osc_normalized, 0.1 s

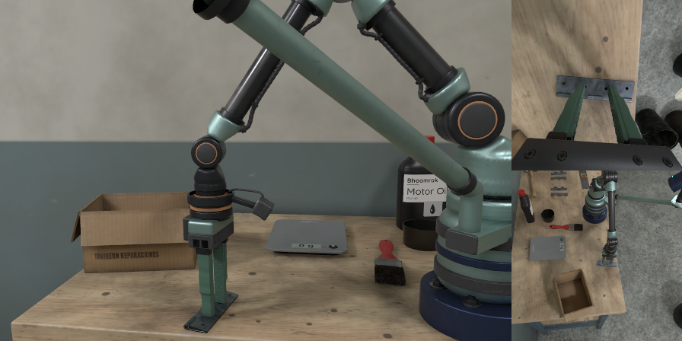R 259 306 19, 0 0 -100, -57 82 0, 36. Camera -316 644 340, 79 -58 -17, -59 -81 -1

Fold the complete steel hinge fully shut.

[0.004, 0.003, 0.011, -0.004, 0.006, -0.104, 0.09]
